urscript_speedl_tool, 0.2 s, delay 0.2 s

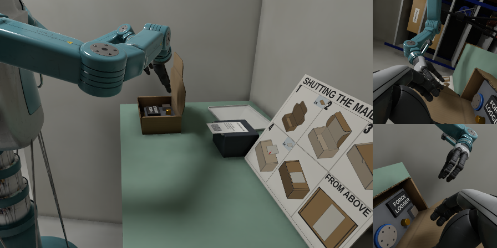R -55 309 1029, 32 93 17, -24 -10 97, 56, tips 15 10 125, 21 81 125, 4 81 125. L -137 301 1195, 55 76 -35, -11 49 87, 53, tips 15 -13 124, 21 -81 126, 4 -82 125. Base. Camera 476, 2 40 92, 100 -4 0

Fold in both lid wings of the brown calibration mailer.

speedl(in_tool([-0.032, -0.052, -0.023, 0.16, -0.04, -0.86]), a=5) # right
rq_move(131) # right
set_thumb([0.000, 0.012, 0.000]) # right
set_index([0.000, -0.009, 0.000]) # right
set_middle([0.000, 0.000, 0.000]) # right
speedl(in_tool([-0.087, 0.013, 0.027, -0.45, 0.23, 0.97]), a=5) # left
rq_move(155) # left
set_thumb([0.000, -0.058, -0.004]) # left
set_index([0.000, 0.038, -0.005]) # left
set_middle([0.000, 0.016, 0.000]) # left
set_base([0.000, 0.000, 0.00])
